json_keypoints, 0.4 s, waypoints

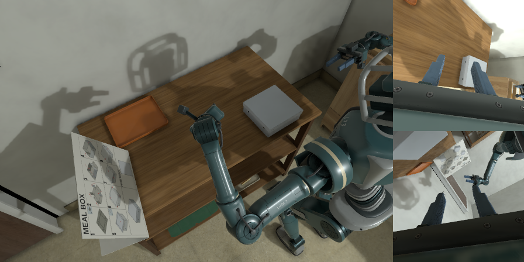R 376 -179 254, -5 99 -15, -94 1 33, 50. L 381 445 342, 65 -38 -66, 3 -86 51, 50. Base. Camera -105 694 1075, 51 -21 -83, -48 -87 -8
{"right": {"points": [381.8, -297.3, 273.0, 409.2, -179.1, 242.8, 343.0, -178.7, 266.0]}, "left": {"points": [303.5, 490.0, 421.5, 382.3, 415.1, 360.0, 380.5, 474.8, 324.3]}, "base": [0.0, 0.0, 0.000]}

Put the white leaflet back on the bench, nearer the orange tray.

{"right": {"points": [381.9, -296.9, 273.1, 409.3, -178.7, 242.8, 343.1, -178.2, 266.1]}, "left": {"points": [303.6, 490.3, 421.2, 382.4, 415.4, 359.7, 380.5, 475.1, 323.9]}, "base": [-1.5, 15.2, -0.005]}
